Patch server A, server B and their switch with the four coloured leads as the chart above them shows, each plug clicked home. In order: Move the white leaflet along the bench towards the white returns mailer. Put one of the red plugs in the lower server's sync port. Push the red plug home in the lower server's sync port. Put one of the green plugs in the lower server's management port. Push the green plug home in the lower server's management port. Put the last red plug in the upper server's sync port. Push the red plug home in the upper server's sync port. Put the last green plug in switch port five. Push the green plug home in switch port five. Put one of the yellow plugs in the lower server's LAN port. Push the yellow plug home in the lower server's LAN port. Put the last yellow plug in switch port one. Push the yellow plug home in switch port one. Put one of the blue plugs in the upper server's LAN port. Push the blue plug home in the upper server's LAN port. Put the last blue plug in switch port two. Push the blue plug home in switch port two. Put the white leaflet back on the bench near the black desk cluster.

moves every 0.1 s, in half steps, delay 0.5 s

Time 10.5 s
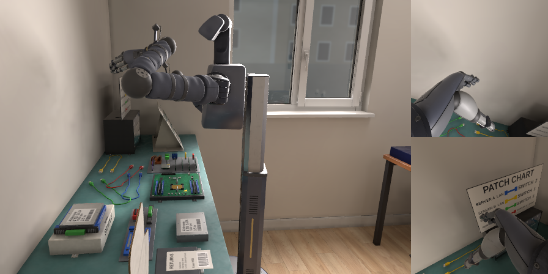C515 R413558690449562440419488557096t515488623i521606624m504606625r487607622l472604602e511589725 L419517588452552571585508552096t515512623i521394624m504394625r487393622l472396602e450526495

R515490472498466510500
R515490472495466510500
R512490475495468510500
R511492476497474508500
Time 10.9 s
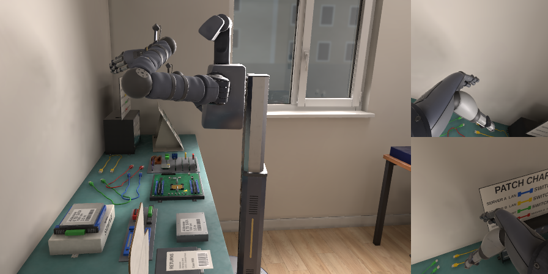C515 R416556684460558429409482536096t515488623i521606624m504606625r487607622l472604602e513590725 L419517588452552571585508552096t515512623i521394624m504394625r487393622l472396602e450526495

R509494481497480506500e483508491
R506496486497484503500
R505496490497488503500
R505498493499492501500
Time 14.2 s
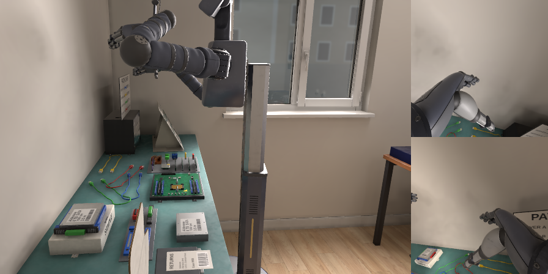C515 R422529674486551415404472498096t515488623i521606624m504606625r487607622l472604602e510568722 L419493588452552571585508552096t515512623i521394624m504394625r487393622l472396602e452502495

B492500499
R474510502 B501500493
B502500485
B501500476
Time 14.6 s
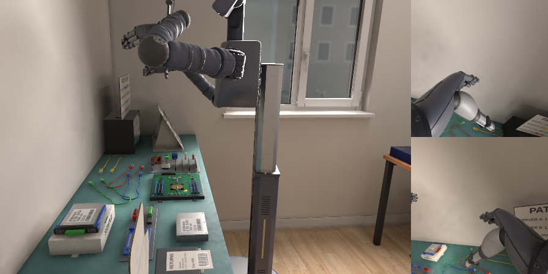C515 R439528673486551415404471498096t515488623i521606624m504606625r487607622l472604602e522568722 L436492587452552571585509552096t515512623i521394624m504394625r487393622l472396602e464502495

B500500468
R518494502 B500500461
L506498503 B499500454
B500500447
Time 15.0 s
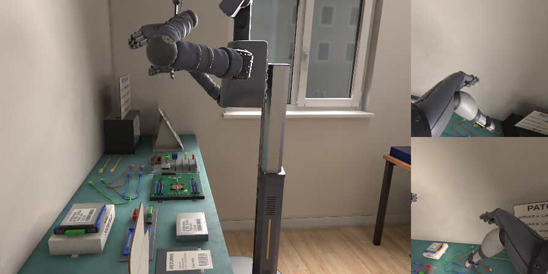C515 R442529675484551416404472501096t515488623i521606624m504606625r487607622l472604602e531568722 L436493589454552571586508550096t515512623i521394624m504394625r487393622l472396602e468502496

B500500441
R497500503 B500500435
R506498503 B500500431
B500500427
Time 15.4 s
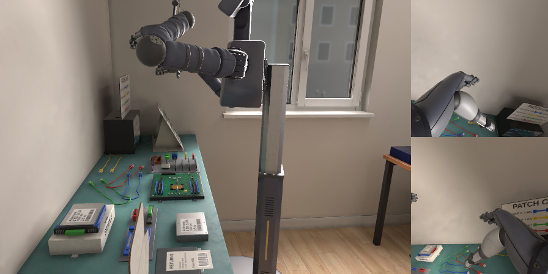C515 R452528685476551417405471510096t515488623i521606624m504606625r487607622l472604602e540568723 L439492600460552576590509542096t515512623i521394624m504394625r487393622l472396602e460502503

B500500423
B500500420
B500500419
B500500418
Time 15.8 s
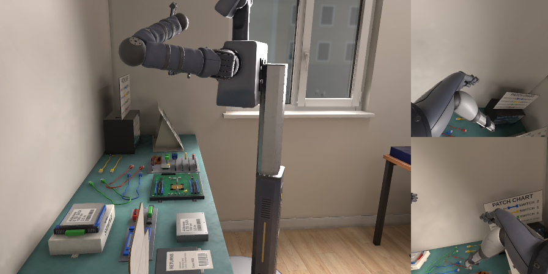C515 R470529705459551424409471530096t515488623i521606624m504606625r487607622l472604602e567568723 L439493625477552582597508521096t515512623i521394624m504394625r487393622l472396602e439502527

B500500418
L506498500 B500500418
B500500420
B500500423
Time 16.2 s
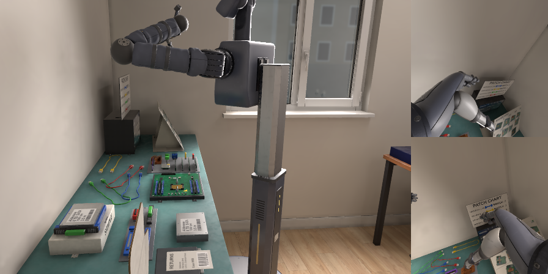C515 R497529722442551436419471551096t515488623i521606624m504606625r487607622l472604602e595568716 L447493651498552585600508498096t515512623i521394624m504394625r487393622l472396602e424502556

B500500426
B500500430
L499500499 B500500435
B500500441
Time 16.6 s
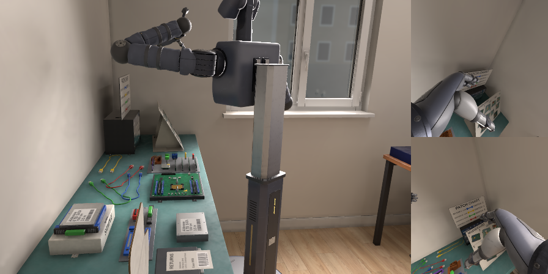C515 R528528732428551452434471569096t515488623i521606624m504606625r487607622l472604602e622568701 L463492676519552583596508473096t515512623i521394624m504394625r487393622l472396602e416502590

B500500447
B500500454
L497500497 B500500461
R496500498 B500500468
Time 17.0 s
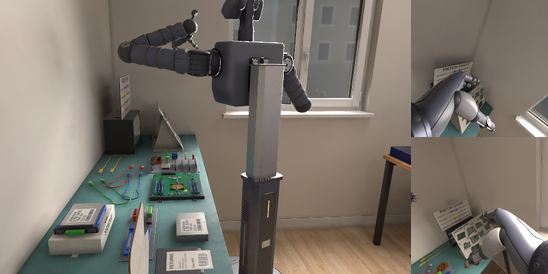C515 R555528734420551469450471582096t515488623i521606624m504606625r487607622l472604602e641568684 L480493694536552577588508453096t515512623i521394624m504394625r487393622l472396602e416502619

B500500476
B500500484
R497498500 L496500498 B500500493
hold
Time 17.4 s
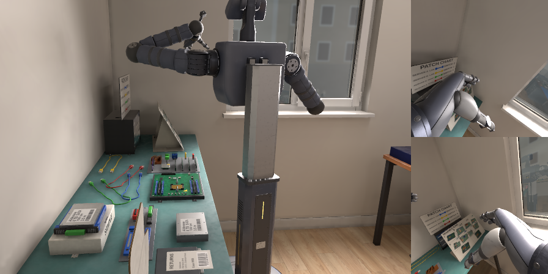C515 R573528732416551480461471588096t515488623i521606624m504606625r487607622l472604602e650568673 L492493702546552572581508442096t515512623i521394624m504394625r487393622l472396602e419502635

hold
hold
hold
hold
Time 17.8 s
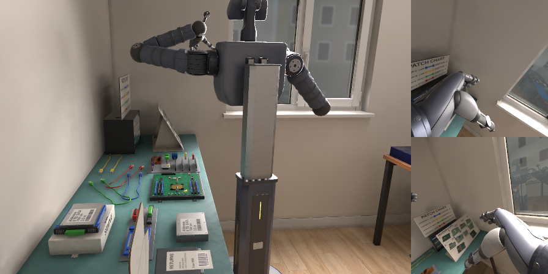C515 R581529731415551485467471590096t515488623i521606624m504606625r487607622l472604602e655568666 L499493706551552569577508437096t515512623i521394624m504394625r487393622l472396602e421502645

R489496494493496507500 L491510505497498500500t500495501i500505501m500506500r500506500l500504502
R472490485482492513500 L478520515493494498500t500489501i500512501m500512500r500512500l500509505
R454484477472488520500 L462532524490492495500t500489501i500513501m500512500r500512500l500508504
R445478469461486525500 L451544532487488495500t500487500i500512500m500512500r500512500l500506503
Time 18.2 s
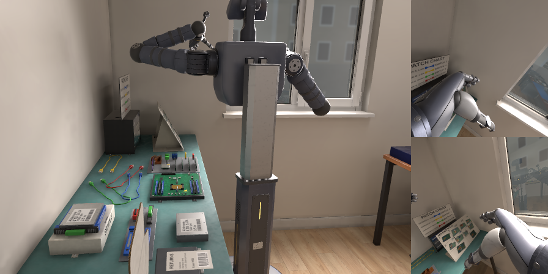C515 R580528731415551485467471590096t515488623i521606624m504606625r487607622l472604602e655568666 L498493706551552569577508437096t515512623i521394624m504394625r487393622l472396602e421502645

R441472465449482530500 L442554540485486495500t500488500i500511500m500512500r500512500l501508503
R441470462443480533500 L437560544480484493500t500488500i500511500m500512500r500512500l501508503
R446470465441480530500 L434562544480484493500t500487500i500511500m500512500r500512500l501510502
R455470468438480527500 L434564544482484492500t500489500i500510500m500511500r500511500l500513500
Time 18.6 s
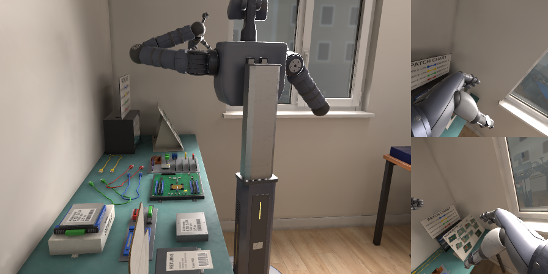C515 R575526727412541475464479591096t515488623i521606624m504606625r487607622l472604602e653569667 L494497709549554568579504439083t515503624i521406626m504404625r488404622l472403606e420505643

R460472471435480524500 L433564545482482492500t500488499i500506499m500503499r500505500l500509500e495516486
R464472476435480521500 L433562545482482492500t500501500i500503500m500502500r500502500l499499499
R468474480434482520500 L434562544482484492500t500497500i500504500m500502500r500502500l500502500
R471478486434482517500 L434564544481484491500t502480495i500513498m500508499r500502500
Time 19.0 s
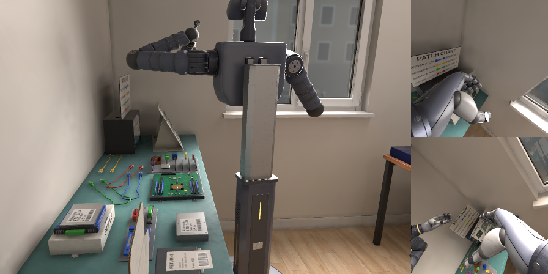C515 R563519720411509455455503589096t515488623i521606624m504606625r487607622l472604602e648571670 L482508717545561566585495447058t515490624i521417626m504417625r488416622l473411609e418511639

R473480492433482516500 L434562547483482491500t500499500i500501500m500502500l500503500
R478482496433482513500 L433564545483482491500i500497500l500502500
R480486499433482510500 L433564545483484491500
R480490502432482508500 L434562544482484489500
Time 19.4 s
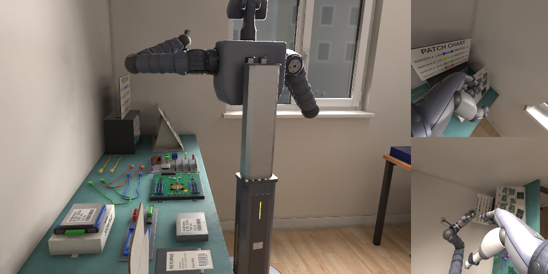C515 R554511713422464448437536569096t515488623i521606624m504606625r487607622l472604602e642574672 L466524728540568561590481462042t515482624i521426625m504424625r488424622l472419609e416516636

R481494506430482507500 L434562544482482489500
R481496509430482507500 L434562547485482489500
R484500512432482506500 L434564547485482489500e518508535
R482504513430484504500 L433564545484482488500
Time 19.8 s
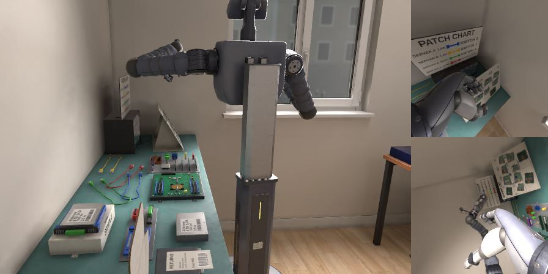C515 R549505713434434465425556535096t515488623i521606624m504606625r487607622l472604602e640575673 L451538738538573557592470476037t515479624i521427625m504426625r488425622l473423609e418521638

R484508515432484503500 L434564544484484488500
R484512515432484503500 L439566540486484488500
R484516515429484503500 L449564533490486493500
R484518515431484501500 L462556527493492495500
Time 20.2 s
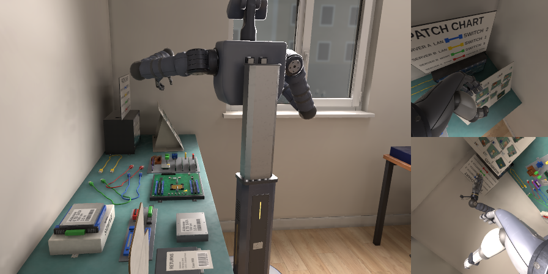C515 R545504716441419496419559493096t515488623i521606624m504606625r487607622l472604602e640575674 L437553748538577552591460493039t515480624i521426625m504426625r488425622l473424609e422524645

R487522515431486501500 L478548515
R487524515431486501500 L491540505500498500500
R487526512431486501500 L499530501
R487528512431488501500 L500518500
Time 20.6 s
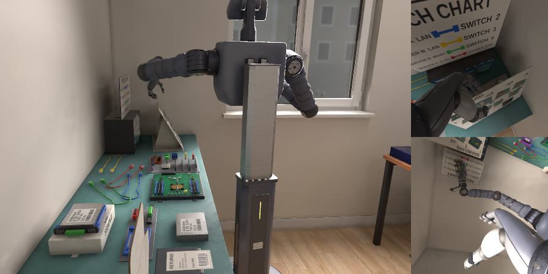C515 R541507721442425531421542456096t515488623i521606624m504606625r487607622l472604602e643572675 L423567757539579547588452508039t515480624i521426625m504426625r488425622l473424609e429526656

R488532511431490501500 L500512500
R488534511431490501500 L500506500
R488534508429490503500
R491534505429490503500
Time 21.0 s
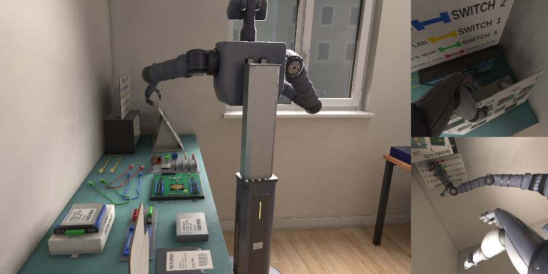C515 R538512725439444556426515435096t515488623i521606624m504606625r487607622l472604602e647568677 L420576759539579547587451510039t515480624i521426625m504426625r488425622l473424609e432529658

R493536504431492501500
R494536503431494501500
R496534501429496503500
R496534498429498503500
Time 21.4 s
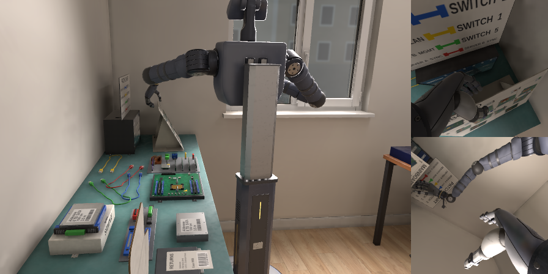C515 R535521729434483573432472432096t515488623i521606624m504606625r487607622l472604602e654558681 L420578760539579547587452510039t515480624i521426625m504426625r488425622l473424609e432530659

R497534497429498503500
R499534496429500503500
R502532496429502503500
R503530492429504503500
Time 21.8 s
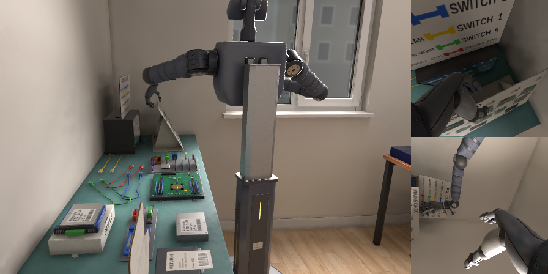C515 R534531729430520569436438454096t515488623i521606624m504606625r487607622l472604602e658549685 L420578759539579547587452510039t515480624i521426625m504426625r488425622l473424609e432530659

R505528490429506503500
R505526490430506504500
R505524490432508503500
R506522489431510501500e505468509
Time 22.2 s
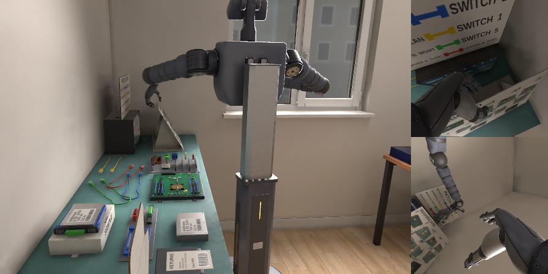C515 R533540728429551549439421493096t515488623i521606624m504606625r487607622l472604602e660541688 L420578759539579547587452510039t515480624i521426625m504426625r488425622l473424609e432530659

R508520488429512503500e505470506
R509518489432516503500e506478503
R510514488432516503500e506484500
R510512488433516501500e501486501
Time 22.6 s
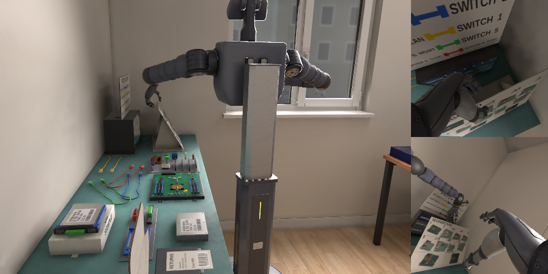C515 R534546725429567520442428537096t515488623i521606624m504606625r487607622l472604602e661535689 L420578759539579547587452510039t515480624i521426625m504426625r488425622l473424609e432530659

R510510491441516500500e503490500
R510508491450516499500e504492499
R507504493462514500500e504494499
R505502493472510502500
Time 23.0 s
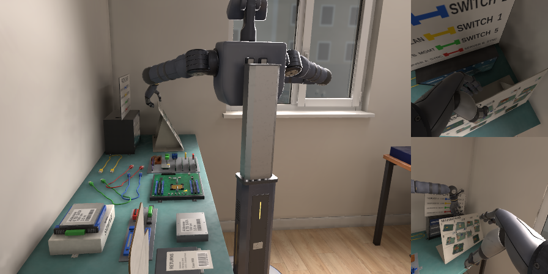C515 R536550721428569495449452571096t515488623i521606624m504606625r487607622l472604602e661531690 L420578759539579547587452510039t515480624i521426625m504426625r488425622l473424609e432530659

R503502494482506501500
R503500497487504498500
R503500500492502500500
hold
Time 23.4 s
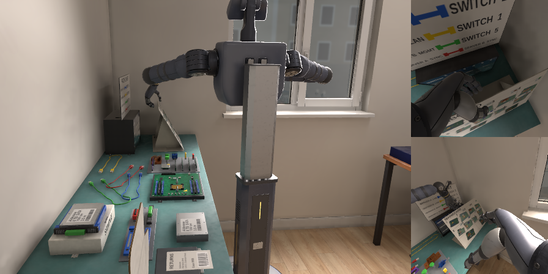C515 R538552718425562476459486590096t515488623i521606624m504606625r487607622l472604602e662528690 L420578760539579547587452510039t515480624i521426625m504426625r488425622l473424609e432530659

hold
R499500499500500500500
hold
hold
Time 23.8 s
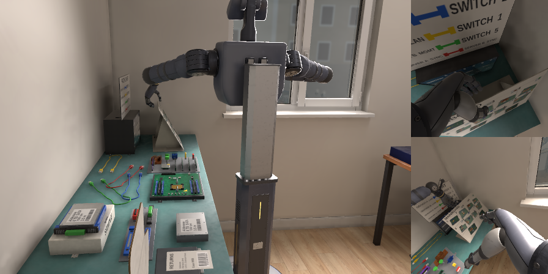C515 R539552717424558471464500593096t515488623i521606624m504606625r487607622l472604602e663528690 L420578759539579547587452510039t515480624i521426625m504426625r488425622l473424609e432530659

L503506503
L507514505
L511522509500498500500
L514528515
L518534519
L519538521
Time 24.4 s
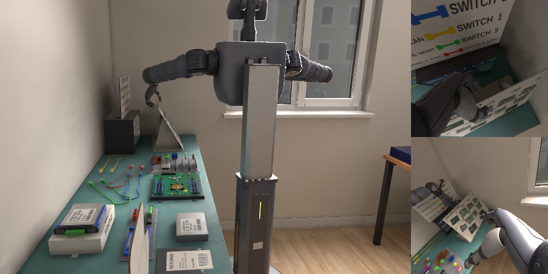C515 R538552717424557471464500593096t515488623i521606624m504606625r487607622l472604602e663528690 L420578760539579547587452510039t515480624i521426625m504426625r488425622l473424609e433530659

L518534519
L513528518
R501498499 L509522513
L509516510
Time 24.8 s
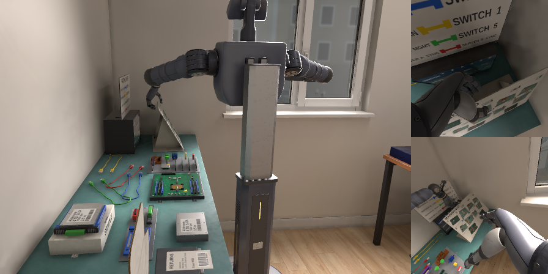C515 R538552717424557471464500593096t515488623i521606624m504606625r487607622l472604602e663528690 L422582762538579547587452511039t515480624i521426625m504426625r488425622l473424609e435532661

L507510507
R500500500 L503508503
L503504503
L501502501
